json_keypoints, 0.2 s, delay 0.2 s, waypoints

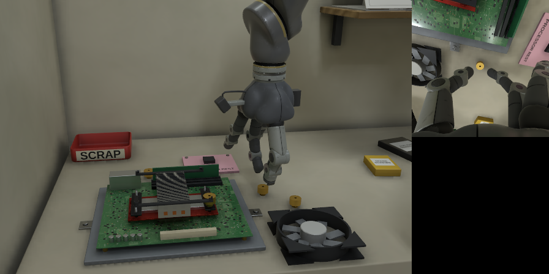R 514 -1 60, 1 -1 -100, 76 -65 2, 30, tips 0 -27 176, 30 120 162, 0 26 178, -30 125 157. Base. Camera 202 707 398, 50 -80 -34, -85 -53 0
{"arm": {"points": [512.4, -0.1, 179.6, 495.0, 14.7, 59.2, 532.6, -17.6, 60.0], "thumb": [0.0, -27.3, 176.1], "index": [30.3, 119.5, 161.5], "middle": [0.0, 25.6, 178.3], "ring": [-30.3, 125.1, 156.6]}, "base": [0.0, 0.0, 0.000]}

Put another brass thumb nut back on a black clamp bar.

{"arm": {"points": [512.8, 0.5, 158.4, 495.4, 15.4, 38.0, 533.0, -16.9, 38.8], "thumb": [0.0, -27.8, 175.9], "index": [30.3, 124.5, 156.6], "middle": [0.0, 24.9, 178.1], "ring": [-30.3, 125.4, 156.8]}, "base": [-0.4, 0.0, 0.001]}
